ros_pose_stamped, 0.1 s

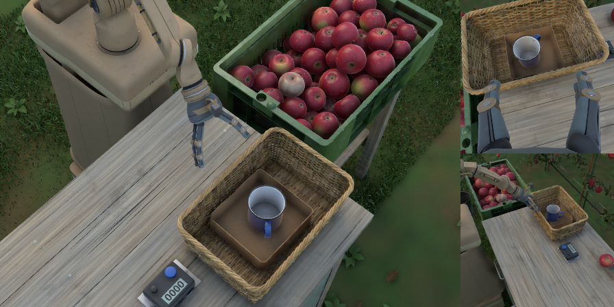R 526 -108 348, 67 -15 -73, -22 -98 0, 106, tips 0 -64 122, 10 63 123, -10 63 123. Camera 993 -623 1436, -35 40 -85, 75 66 1
pose: {position: {x: 0.5257, y: -0.1075, z: 0.3482}, orientation: {x: 0.924, y: -0.101, z: 0.367, w: 0.041}}
gripper: {position: 0.1059}
thumb: {thumb_x: 0.0000, thumb_y: -0.0638, thumb_z: 0.1220}
index: {index_x: 0.0097, index_y: 0.0630, index_z: 0.1233}
middle: {middle_x: -0.0097, middle_y: 0.0629, middle_z: 0.1231}

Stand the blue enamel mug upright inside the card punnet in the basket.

pose: {position: {x: 0.5083, y: -0.1082, z: 0.3533}, orientation: {x: 0.926, y: -0.109, z: 0.360, w: 0.040}}
thumb: {thumb_x: 0.0000, thumb_y: -0.0634, thumb_z: 0.1224}
index: {index_x: 0.0097, index_y: 0.0624, index_z: 0.1233}
middle: {middle_x: -0.0097, middle_y: 0.0622, middle_z: 0.1232}
